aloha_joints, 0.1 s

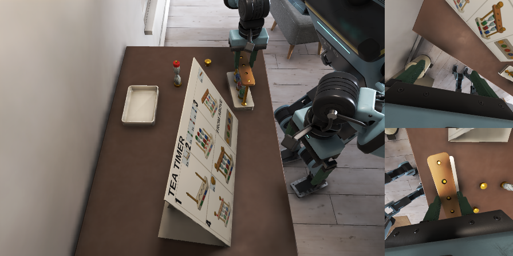R joints 143 27 -94 112 -73 89 8, 440 -73 139, 0 0 -100, 97 -24 0, 39. L joints 156 59 -102 102 109 -101 43, 494 337 207, 0 0 -100, 0 -100 0, 110. Torso joints 276. Base. Camera 847 589 809, -19 -56 -80, -94 33 -1
[2.729, 1.030, -1.787, 1.785, 1.897, -1.761, 0.757, 1.00, 2.503, 0.468, -1.634, 1.951, -1.277, 1.547, 0.140, 0.36, 0.276, 0.000, 0.000, 0.000]

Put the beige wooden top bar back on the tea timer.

[2.729, 1.030, -1.787, 1.786, 1.897, -1.761, 0.757, 1.00, 2.503, 0.467, -1.633, 1.951, -1.277, 1.547, 0.140, 0.48, 0.276, 0.000, 0.000, 0.000]
